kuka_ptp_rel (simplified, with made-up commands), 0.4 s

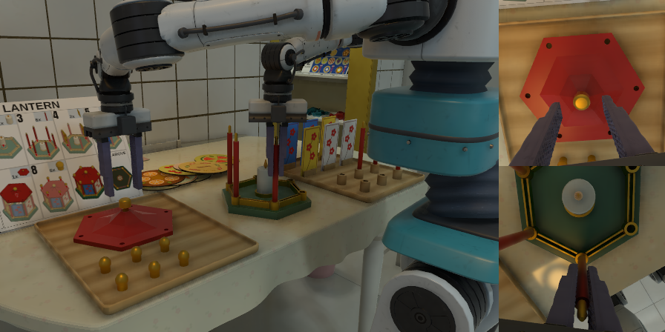R joints 89 1 -103 92 -91 77 -44, 377 62 118, 0 0 -100, -71 -71 0, 13. L joints 78 45 -88 66 84 -81 22, 561 353 102, 0 0 -100, 0 -100 0, 56. Torso joints 393. Base. Camera -203 745 391, 67 -69 -28, -71 -70 1

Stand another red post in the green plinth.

R: PTP_REL {A1 0.05, A2 0.00, A3 0.02, A4 0.04, A5 0.01, A6 0.03, A7 0.04}
R: GRIP(39.9)
